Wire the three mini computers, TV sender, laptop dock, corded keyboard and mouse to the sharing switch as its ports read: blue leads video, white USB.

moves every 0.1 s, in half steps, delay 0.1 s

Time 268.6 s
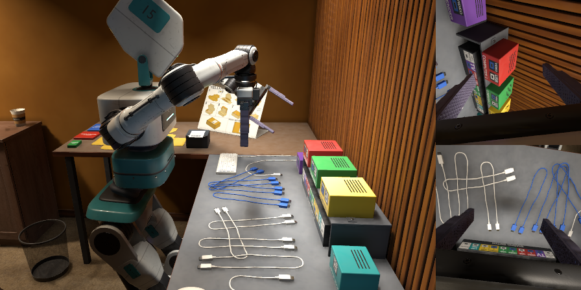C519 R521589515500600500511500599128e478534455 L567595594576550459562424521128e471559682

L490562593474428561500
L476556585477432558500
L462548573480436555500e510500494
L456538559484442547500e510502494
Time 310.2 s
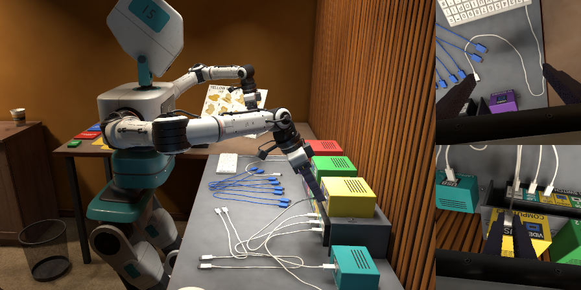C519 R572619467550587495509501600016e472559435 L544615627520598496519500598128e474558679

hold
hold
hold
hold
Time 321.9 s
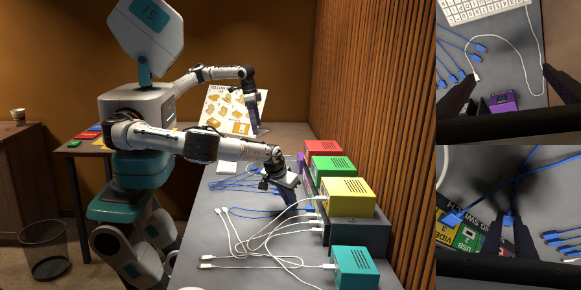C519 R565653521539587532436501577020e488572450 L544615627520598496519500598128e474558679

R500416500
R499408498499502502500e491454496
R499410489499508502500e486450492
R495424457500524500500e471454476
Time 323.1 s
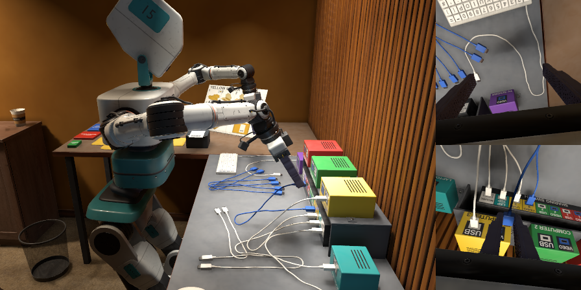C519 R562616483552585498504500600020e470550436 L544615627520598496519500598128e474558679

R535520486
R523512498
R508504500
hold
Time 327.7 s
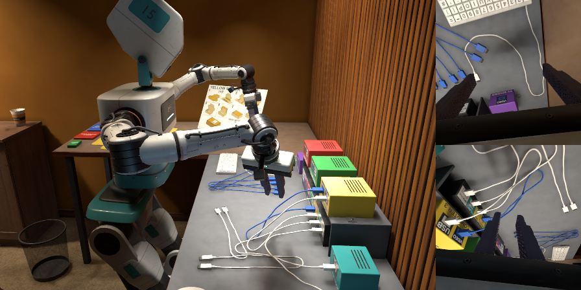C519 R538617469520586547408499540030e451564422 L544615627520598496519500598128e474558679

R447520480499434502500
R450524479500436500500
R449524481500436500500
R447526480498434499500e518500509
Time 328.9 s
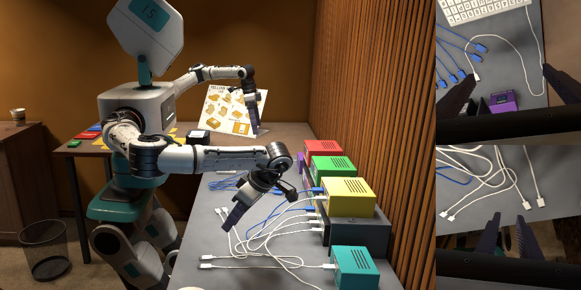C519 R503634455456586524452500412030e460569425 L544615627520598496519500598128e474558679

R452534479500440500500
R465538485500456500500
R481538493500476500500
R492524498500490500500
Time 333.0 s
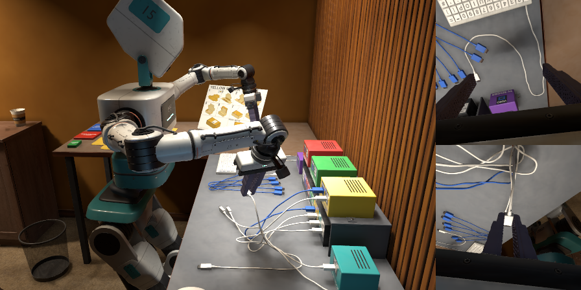C519 R521617477486586549404500472016e458564425 L544615627520598496519500598128e475558679

R553490541502566499500e485494494
R553496541500566500500e492490498
R553500543500566500500e499488502
R553508543500566500500e507488506
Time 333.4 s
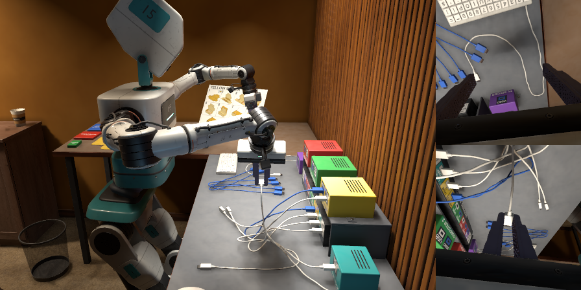C519 R533614486511586550402500522016e456562424 L544615627520598496519500598128e474558679

R553514543502566499500e514484510
R553520543502566499500
R552524540502566501500
R552528540500566500500
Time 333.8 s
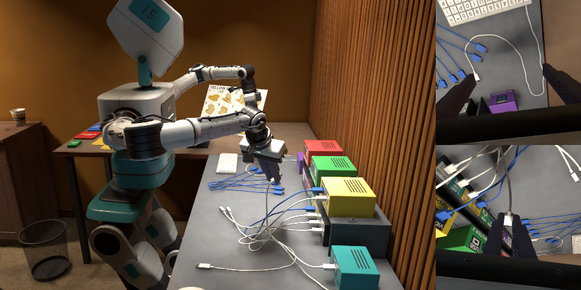C519 R544617496534586539424500565016e460558427 L544615627520598496519500598128e474558679

R553528541500566500500
R553530543502568499500e573468569
R553530541502568499500
R552532538501566498500
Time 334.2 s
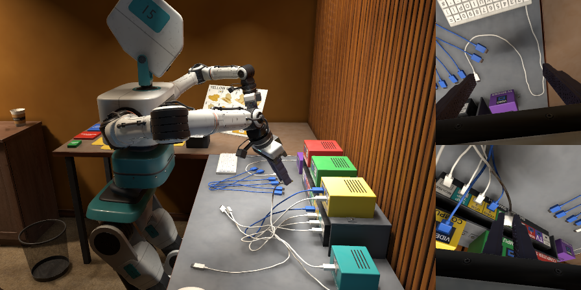C519 R556624505548586518465500594016e474552438 L544615627520598496519500598128e475558679

R552546532500556500500
R551558526500544500500
R541566511502524499500e540532552
R529566501502508499500
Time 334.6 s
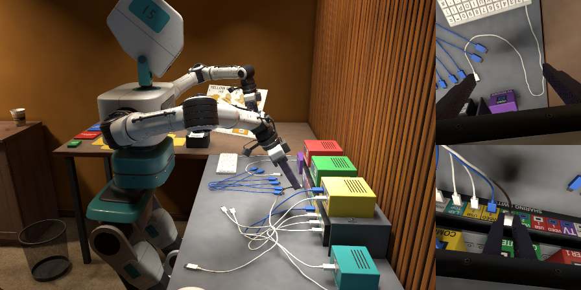C519 R567634513551586496506501600016e490553458 L544615627520598496519500598128e474558679

R517558496
R509546496
R502524499
hold
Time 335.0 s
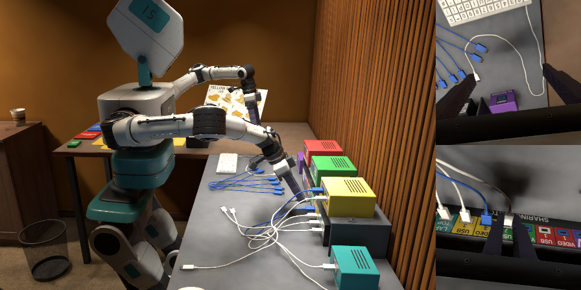C519 R572646513552585495509500600016e493560462 L544615627520598496519500598128e474558679

R500500500
hold
hold
hold
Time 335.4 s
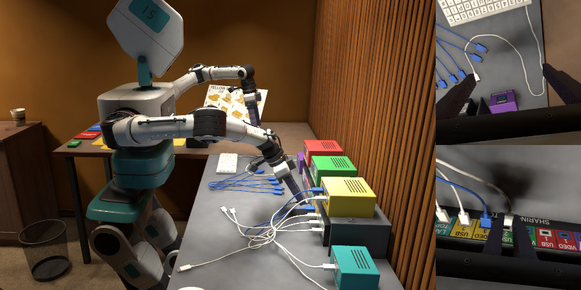C519 R572647513552585496509500600016e493561462 L544615627520598496519500598128e474558679

hold
hold
hold
R506500500
R513500499
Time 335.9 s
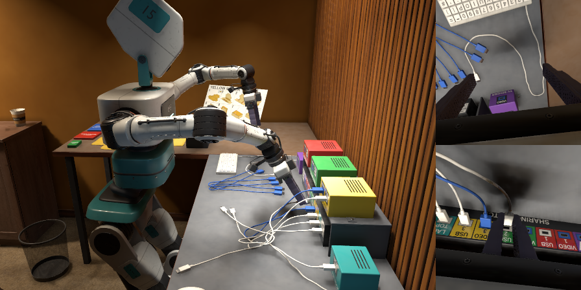C519 R572647513552585496509500600016e493561462 L544615627520598496519500598128e474558679

R515500498
R515500498
R519498499499500498500
R523496498
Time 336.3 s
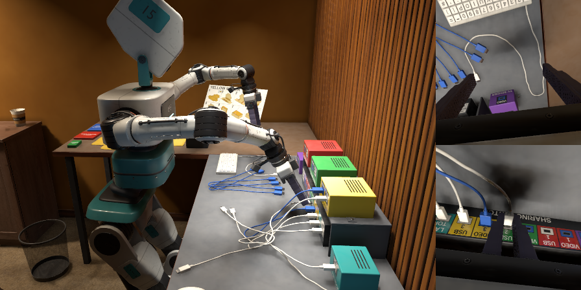C519 R574648512551586496509500600016e494562463 L544615627520598496519500598128e474558679

R528494497
R534494496500500492500
R532494496
hold
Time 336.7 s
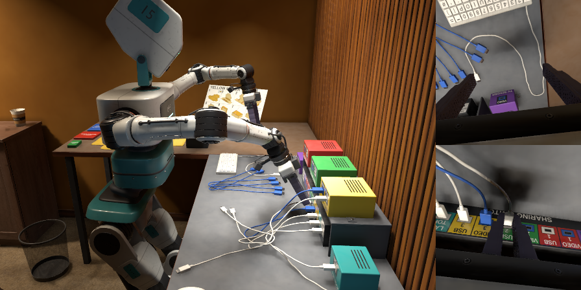C519 R575647512550587495510501600016e495563464 L543615627521598496519500598128e474558679

hold
hold
hold
R517496498502500494500e499492502
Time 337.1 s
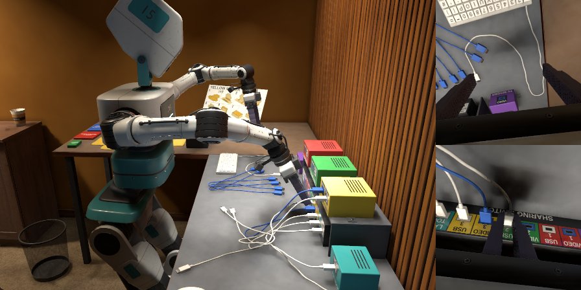C519 R576648512550586495510501600016e495563464 L544615627521598496519500598128e474558679

R508498500501500496500e498492499
R502498501501500498500
R498500499500500500510
R498500501500500500509
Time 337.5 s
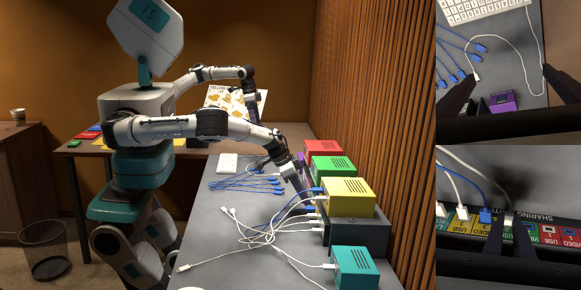C519 R576648512550586495510500600016e495562464 L544615627520598496519500598128e474558679

hold
hold
hold
hold
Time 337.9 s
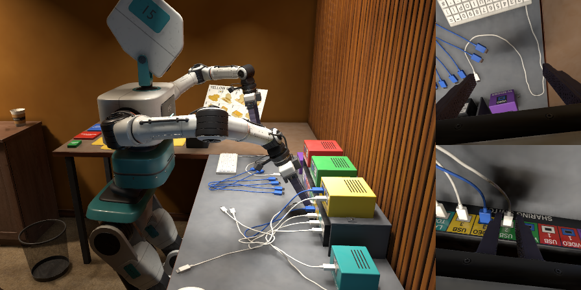C519 R576647512550586495510500600025e495562464 L544615627520598496519500598128e474558679

hold
hold
R487484501
R473468507
R462464534500502500500
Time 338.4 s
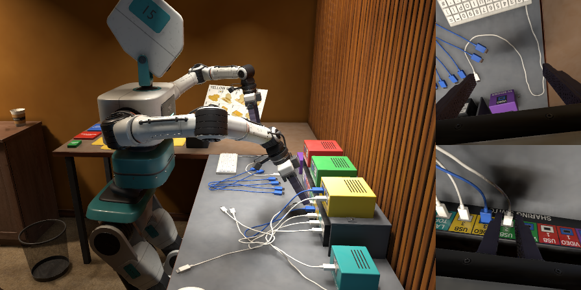C519 R574645513550586495510500600025e494561463 L544615627520598496519500598128e474558679

R455472563500506500504
R458486588500508500500e518484556
R463500602500508500500e525492579
R464504606499508502500e524498589
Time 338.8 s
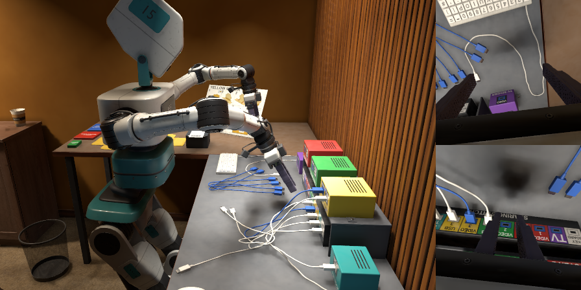C519 R565640528551586493514500599029e495556469 L544615627520598496519500598128e474558679

R464506608499510502500e519506592
R466506605502510501500e513506592
R469508595502508501500
R479516565
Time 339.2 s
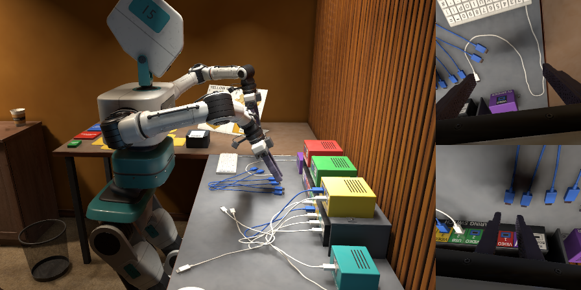C519 R557642551549586489521500598029e499557489 L544615627520598496519500598128e475558679

R487528536500502500500
R496520515
hold
hold
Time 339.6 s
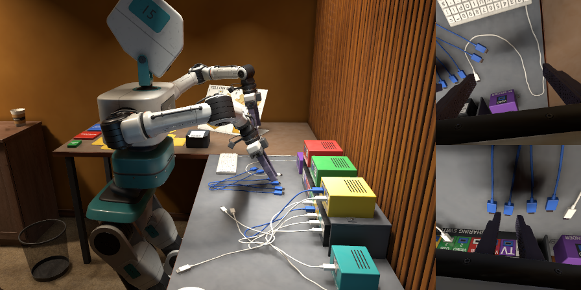C519 R555646558549586488523500597029e500560499 L544615627520598496519500598128e475558679

hold
R509516496500498500500
R518530494
R518538494502498501500
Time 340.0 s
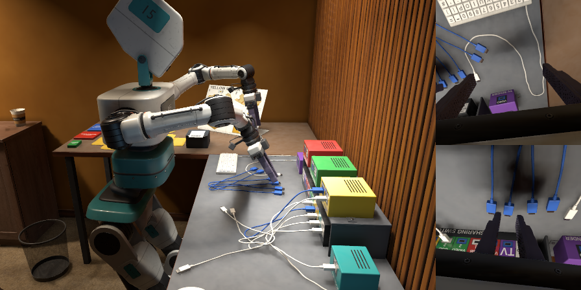C519 R556648558549586489522500598029e500561499 L544615627520598496519500598128e474558679

R515536498
R509532498500498500500
R502524501
R500514500
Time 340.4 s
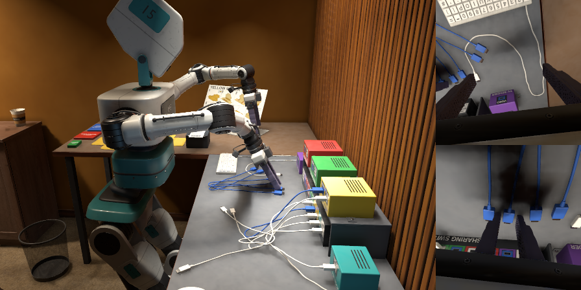C519 R558655557549587490521500598029e501567499 L544615627520598496519500598128e474558679

hold
R500500500
R500500500500500500471
hold
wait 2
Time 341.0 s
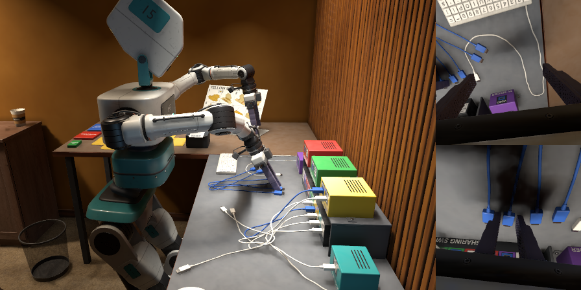C519 R559656557549587490521500598029e501568499 L544615627520598496519500598128e474558679

hold
hold
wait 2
R500480500e498482499
R500460500e497468497
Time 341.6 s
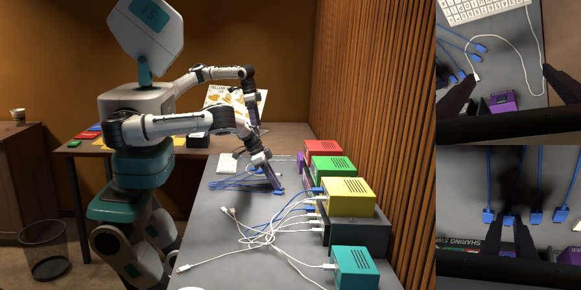C519 R558656557549587490521500598020e501568499 L544615627520598496519500598128e474558679

R500444500
R501438496
R506438477500498500500
R512442455500494500500
